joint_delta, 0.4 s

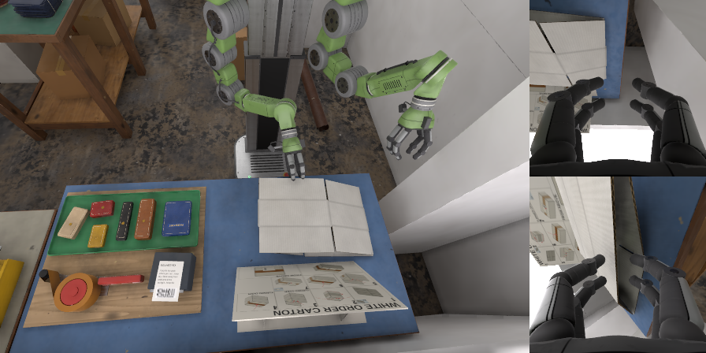R joints -45 -19 21 112 -9 -78 -115, 481 41 878, 81 15 -56, -57 4 -82, 34, tips 18 -25 147, 18 25 146, -18 25 146, -18 -26 146. L joints 27 -13 89 64 75 -150 -46, 520 359 1074, 47 0 -88, 0 100 0, 40, tips 18 28 147, 18 -28 146, -18 -27 147, -18 28 147. Torso joints 670. Base. Camera 925 -163 1713, -47 8 -88, 8 100 5

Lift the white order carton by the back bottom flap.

R533540494454510535468496t500502500i500497500m500498500r500503500 L501498502501501499500501t500500500i500500500m500500500r500501500 B500500500
